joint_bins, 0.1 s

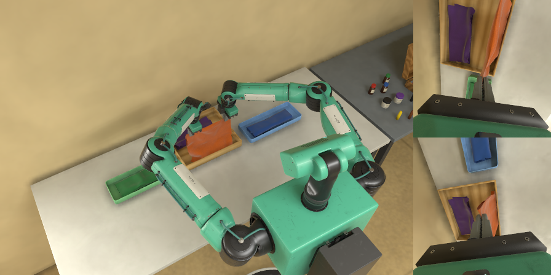R joints 94 18 -103 68 -90 75 -42, 751 -91 223, 17 0 -99, -98 -6 -17, 2. L joints 103 16 -119 71 102 -65 -36, 744 99 224, 17 1 -99, -98 -5 -17, 2. Torso joints 755. Base. Camera -326 536 1566, 58 -28 -77, -46 -89 -2

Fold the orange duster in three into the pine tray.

126 127 127 125 125 124 127 0 126 127 128 125 124 132 128 0 128 128 128 128
